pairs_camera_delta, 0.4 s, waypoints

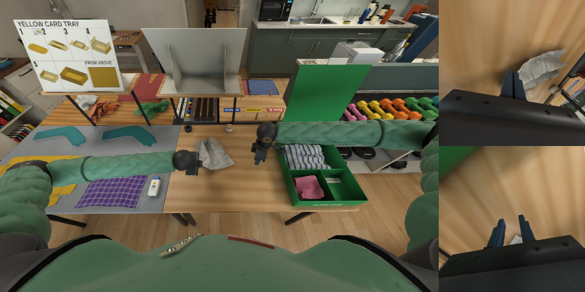R 198 73 765, 0 61 79, -25 76 -59, 29. L -113 106 792, 15 23 96, 4 -97 23, 2. Base. Head 0 52. Camera 763, 0 -61 -79

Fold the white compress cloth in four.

R: position x=-57 y=+0 z=+32 rotation rx=+0.4 ry=-10.5 rz=-12.9 | L: position x=+0 y=+0 z=+0 rotation rx=+0.1 ry=+0.0 rz=+0.0 grip=+1 | base forward=+0 left=+0 turn_left=+0.0 | head pan=-0.1 tilt=-0.1
